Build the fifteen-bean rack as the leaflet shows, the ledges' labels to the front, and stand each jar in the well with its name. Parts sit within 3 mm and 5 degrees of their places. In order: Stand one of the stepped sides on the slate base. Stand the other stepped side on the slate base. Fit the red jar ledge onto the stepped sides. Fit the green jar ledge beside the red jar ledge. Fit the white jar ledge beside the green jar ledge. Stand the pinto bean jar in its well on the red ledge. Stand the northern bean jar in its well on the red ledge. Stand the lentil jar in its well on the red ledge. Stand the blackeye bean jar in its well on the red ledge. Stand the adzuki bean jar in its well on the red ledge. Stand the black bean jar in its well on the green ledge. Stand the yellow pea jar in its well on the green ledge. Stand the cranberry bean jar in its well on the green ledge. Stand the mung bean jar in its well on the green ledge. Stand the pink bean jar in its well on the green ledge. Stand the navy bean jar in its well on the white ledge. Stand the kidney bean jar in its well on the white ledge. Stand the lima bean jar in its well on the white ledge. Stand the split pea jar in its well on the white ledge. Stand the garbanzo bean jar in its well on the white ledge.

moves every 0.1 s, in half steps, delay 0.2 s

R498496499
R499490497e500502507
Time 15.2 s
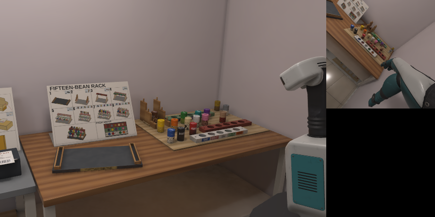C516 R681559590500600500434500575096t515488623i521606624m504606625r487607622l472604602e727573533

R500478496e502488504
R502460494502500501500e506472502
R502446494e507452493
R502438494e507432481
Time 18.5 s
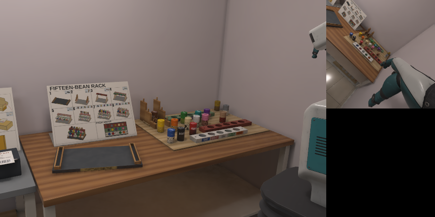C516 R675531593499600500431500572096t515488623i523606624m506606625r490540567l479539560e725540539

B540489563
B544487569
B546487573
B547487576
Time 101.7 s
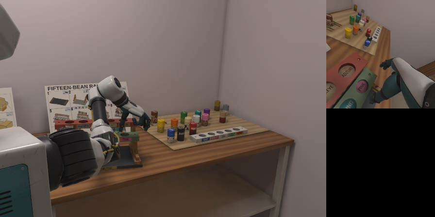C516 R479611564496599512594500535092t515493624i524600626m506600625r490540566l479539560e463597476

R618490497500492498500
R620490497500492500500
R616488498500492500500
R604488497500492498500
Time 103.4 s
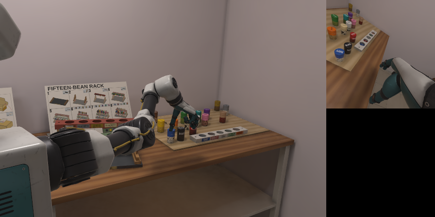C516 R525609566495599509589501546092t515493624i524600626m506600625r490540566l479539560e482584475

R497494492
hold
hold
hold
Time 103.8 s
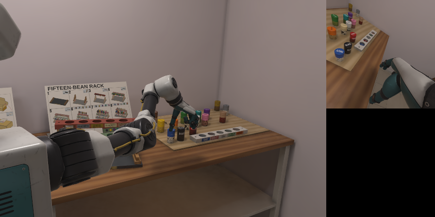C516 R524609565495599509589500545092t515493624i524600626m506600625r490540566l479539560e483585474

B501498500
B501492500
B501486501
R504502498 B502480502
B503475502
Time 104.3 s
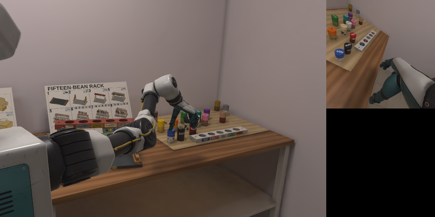C516 R525608566495599509589500546092t515493624i524600626m506600625r490540566l479539560e485585477

B503471502
B504466502
B504461503
B504457503
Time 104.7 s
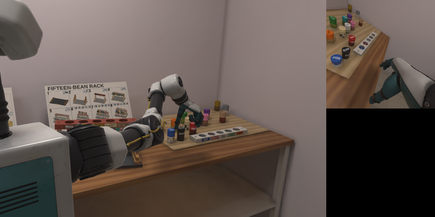C516 R533609576495599509589501546092t515493624i524600626m506600625r490540566l479539560e493585486

B505455503
B506452504
B506449504
B505448504
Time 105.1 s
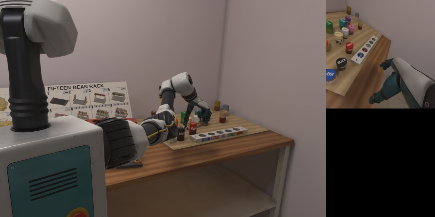C516 R544609591494599509588501547092t515493624i524600626m506600625r490540566l479539560e505585502

B505449504
B506448504
B506448504
B506449504
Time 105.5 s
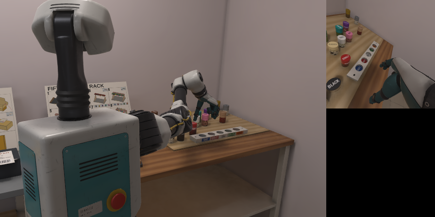C516 R557609609494599509588501548092t515493624i524600626m506600625r490540566l479539560e519585519

B505450503
B505453503
B505456503
B504460503
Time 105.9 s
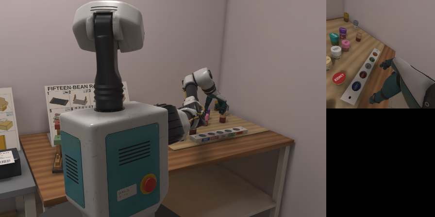C516 R569609627494599509587501549092t515493624i524600626m506600625r490540566l479539560e533585536

B504464503
B504469502
B503474502
B502478502
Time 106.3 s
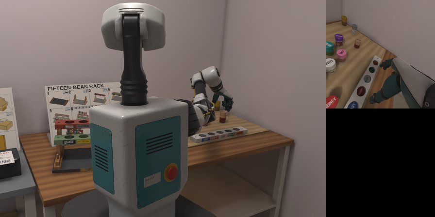C516 R579609640494599509587501550092t515493624i524600626m506600625r490540566l479539560e543585548

B501484501
B501490500
hold
hold
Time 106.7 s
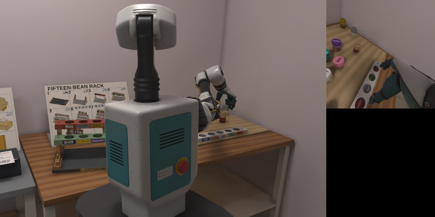C516 R584609647494599509587501550092t515493624i524600626m506600625r490540566l479539560e547585554

hold
hold
hold
R500522492
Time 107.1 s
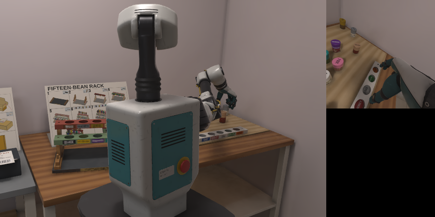C516 R584608647494599509587500550092t515493624i524600626m506600625r490540566l479539560e547585554

R496546488
R493576484
R493590482
R495584482
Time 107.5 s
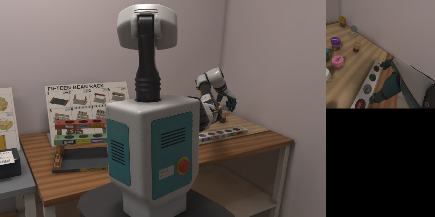C516 R583615647494599509587500550092t515493624i524600626m506600625r490540566l479539560e552591551

R495562486
R496528490
R498506494
R500496494
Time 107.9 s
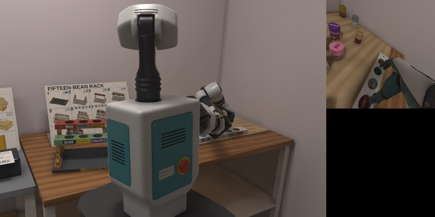C516 R583631645494599509587500550092t515493624i524600626m506600625r490540566l479539560e557598546

hold
hold
R500512494
R500528494500502498500
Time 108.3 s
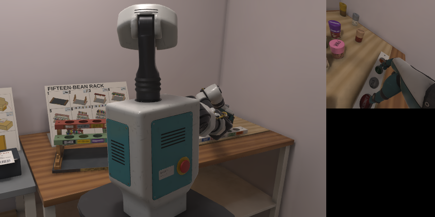C516 R582632644494599509587500550092t515493624i524600626m506600625r490540566l479539560e557597546

R498540494
R496540496t500505500i500496500m500495500
R500530494
R498520494t500504500i500496500m500495500
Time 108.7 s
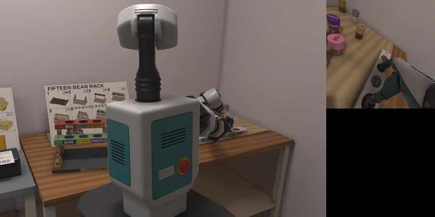C516 R582639644495600509587500549089t515494625i524599626m506599625r490540566l479539560e555600546

R500506494t500504500i500496500m500495500
Rt500504500i500496500m500495500
Rt500504500i500496500m500495501
Rt500504500i500496500m500501500
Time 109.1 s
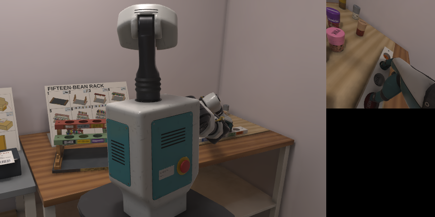C516 R582642644495599509587500549076t515501624i524592626m506593625r490540566l479539560e555601546

Rt500499500i500496500m500501500
Rt500504500i500499500m500497500
Rt500513501i500496501m500492500r500500498l500501498
Rt501522500i500492501m500488500r500500497l501500497
Rt501523499i500490500m500488499l501500497
Rr500500497l501500497
Rt501522499i500490500m499489499r500500497
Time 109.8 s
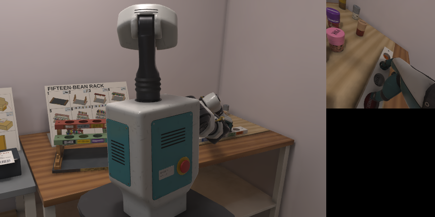C516 R582642644495599509587500549073t515503625i523591626m507591625r490540563l479539557e555601546

Rl500500498
R500496496r500500497l500500498
R502496496
Rr500501497l500501498
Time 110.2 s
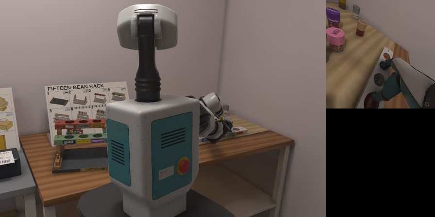C516 R582642644495599509587500549072t515503625i523590626m507591625r490540560l479539555e554601546

R502496496
hold
Rr500501499l500501499
hold
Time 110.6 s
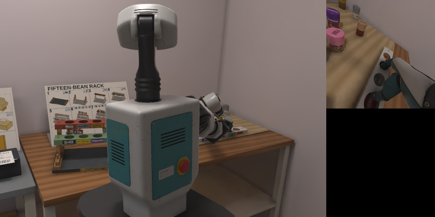C516 R583642645495599509587500549072t515503625i523590626m507590625r490541557l479540552e554601546

R500486494
R500468494t502522499m498490499r499501499l500501499
R500436494
R498408494
R500388494
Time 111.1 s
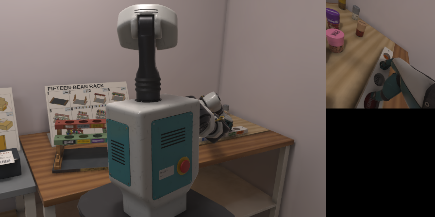C516 R583639645495600509587500549072t515504625i523590626m507591625r490542556l478541551e556600546

R500382494
R500396494
R500420492
R500448492
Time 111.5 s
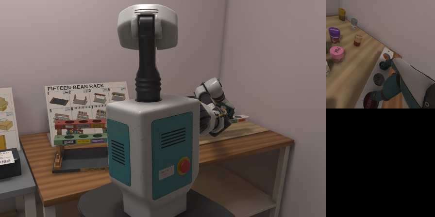C516 R583618645495599509587500549071t516504625i522590626m507590625r490542556l478542551e554592550

R500474494
Rt500521499i502490500m498489499r500501500
hold
hold
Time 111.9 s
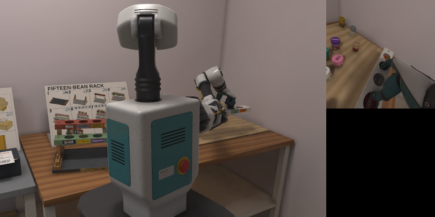C516 R583610645495600509587500549071t516504625i522590626m507590625r490542556l478542551e553589551

hold
B499504501
B498512503
B496521506
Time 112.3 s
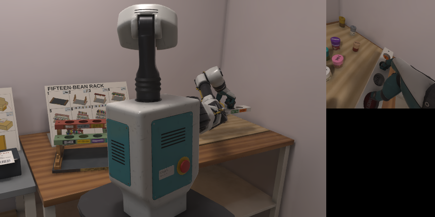C516 R583610645495600509587500549071t515504625i522590625m507590625r490543556l478542551e552589551

B494529508
Ri503490501m497489499 B492537510
B491544512
R502496490 B490550514
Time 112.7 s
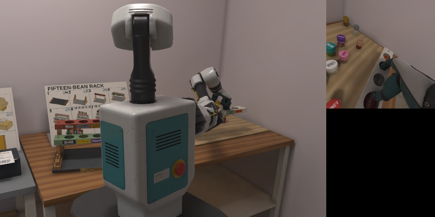C516 R572610638495599509586500551071t515504625i522590625m507590625r490543556l478542551e543589542

B488555515
B487560516
B487563517
B486566518
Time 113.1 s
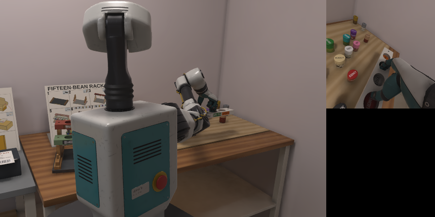C516 R551610622495600508584500555071t515504625i523590626m507590625r490543556l478542551e525589524

B485568519
B485567519
B486566518
B487564517
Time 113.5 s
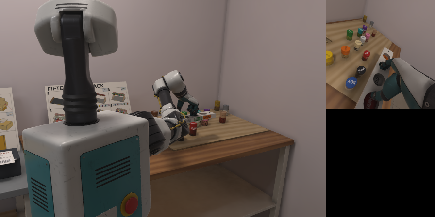C516 R524610600494600508580500559071t515504625i523590626m507590625r490543556l478542551e503589501

B487561516
B488556515
B489552515
Rt500521499i504490500 B490546513
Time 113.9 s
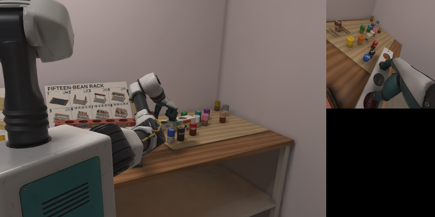C516 R500610578494600508577500563071t515504625i523590626m507590625r490543556l478542551e484589478

B492539511
B494531508
B495523506
B497514504
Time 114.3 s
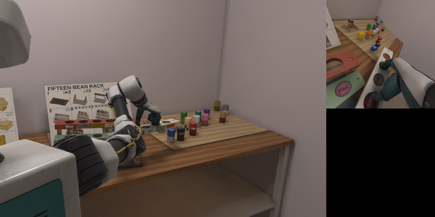C516 R483609561494599508575500566071t515504625i523590626m507591625r490543556l478542551e472589463

B499506502
hold
hold
hold
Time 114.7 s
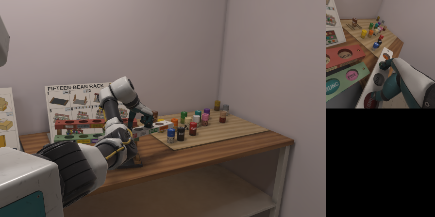C516 R479610557493599508574500567071t515504625i523590626m507591625r490543556l478542551e470589460

R497490491
hold
hold
hold
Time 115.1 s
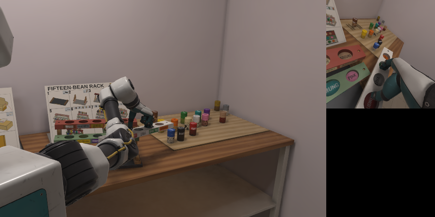C516 R479610558493599508574500567071t515504625i523590626m507591625r490543556l478542551e470589460

R482496489502506500500
R461494481502516500500t501521499i504491500m496489499
R432494473502524500500
R414494468504532503500
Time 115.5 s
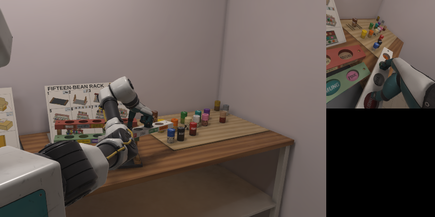C516 R477610557494599508576499565071t514504625i523590626m507591625r490543556l478542551e468591460

R403496464504534503500
R405496464504536503500
R404498466504536503500
R406502467504534501500
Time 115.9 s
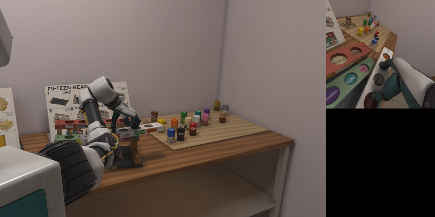C516 R459610551494599512589499546071t515504625i524590625m507591625r490543556l478542551e452594460

R422528472504528501500
R443556479504522501500t502521499
R471570493
R489562506500504502500
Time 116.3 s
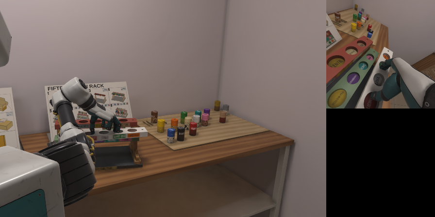C516 R442614546497599516597499525071t515504625i524590625m507591625r490543556l478542551e438595457

R498540510
R497518506
R498504500
hold
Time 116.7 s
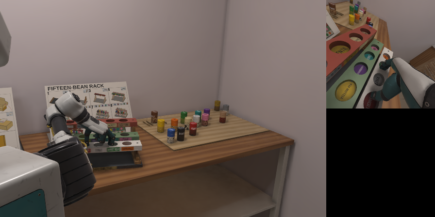C516 R439626548497599516598500522071t515504625i524590625m507591625r490543556l478542551e435595457

hold
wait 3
R503496496
R503498496500498500500
R503502496
